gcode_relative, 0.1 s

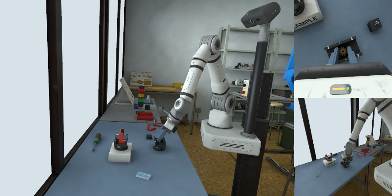R 413 314 58, 48 -2 -88, -5 -100 0, 26. Base. Camera 295 1345 469, 19 -97 -18, -98 -20 6

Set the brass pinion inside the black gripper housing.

G91 G1 X0.0 Y0.0 Z-0.4 A0.0 B0.0 C0.2 S35.7
